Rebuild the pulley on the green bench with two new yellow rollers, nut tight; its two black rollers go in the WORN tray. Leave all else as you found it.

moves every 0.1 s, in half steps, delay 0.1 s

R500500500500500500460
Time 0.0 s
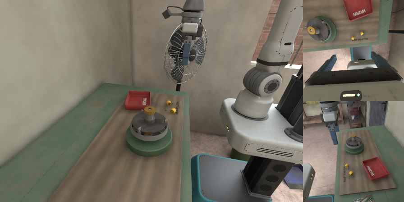C530 R538539394501600500521499598110e628462405

R494502492500512500460
R486504481498532501460
R474506465498556501460
R463508450498574501460
R452512436500584500463
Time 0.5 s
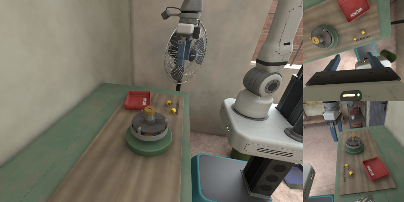C530 R533541387500600500554500584076e622462404

R444516425500586500500
R440520420499588498500
R440522420497588500500
R440524420498588501500
R440526420498586501500
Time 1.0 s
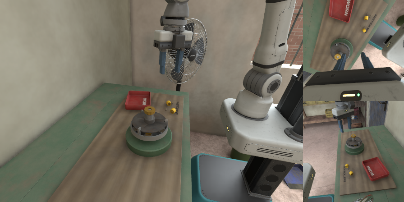C530 R518546368500600500597500523048e603466397

R442530423498586501500
R446536428498588501500
R458538444500580500500
R470540460500566500500
R484534479498542501500
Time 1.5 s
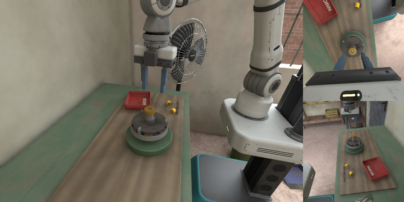C530 R506554352500600501591500459048e590472388

R496528491498520501500
R500518500
R501510502
R500504500
R500500500
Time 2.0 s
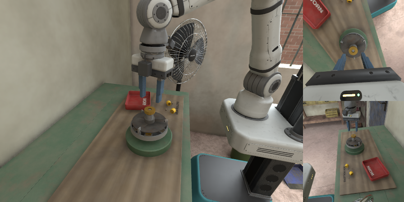C530 R505559351500600500585500447048e586474386

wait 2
R500500500
R500508500500508500500
R500518500500518500500
R500528503500524500500
R500534503500524500500
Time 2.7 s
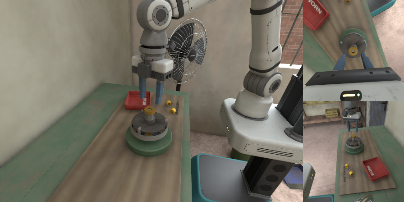C530 R505561351500600500582500442048e586474386

R498538501500524500500
R500538500500524500500
R500534500
R500526500500506500500
R500516500
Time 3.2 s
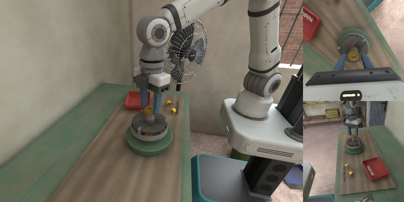C530 R505570351500600500569500427048e583475385

R500508500
hold
R500500500
R500500500500500500460
R502500499500500500460
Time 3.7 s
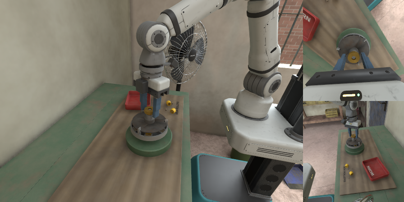C530 R504572351500600500568500427048e582476385

R500500500500500500460
R500500500500500500464
hold
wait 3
R500502500500480500500
R500504500500456500500
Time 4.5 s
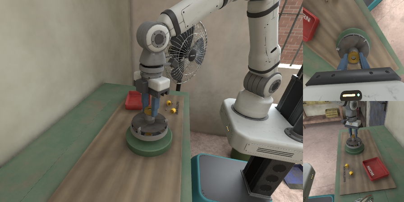C530 R505572351500600500571500430034e582476385

R500504500500424500500
R501504502500398500500
R501504502500384500500
R501502502500382500500
R500500500501382502500
